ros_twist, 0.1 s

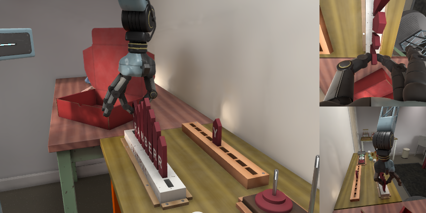R 373 448 118, -5 -7 -100, -63 -77 8, 5, tips 0 -13 175, 30 97 176, 0 15 177, -30 94 176. Base. Camera 933 -273 385, -52 80 -28, 84 54 -3

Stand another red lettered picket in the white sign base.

twist: {linear: {x: -0.007, y: -0.014, z: -0.012}, angular: {x: 0.00, y: 0.00, z: 0.00}}
gripper: {position: 0.000}
thumb: {thumb_x: 0.000, thumb_y: 0.000, thumb_z: 0.000}
index: {index_x: 0.000, index_y: 0.000, index_z: 0.000}
middle: {middle_x: 0.000, middle_y: 0.000, middle_z: 0.000}
ring: {ring_x: 0.000, ring_y: 0.000, ring_z: 0.000}
cmd_vel: {linear: {x: 0.000, y: 0.000}, angular: {z: 0.00}}
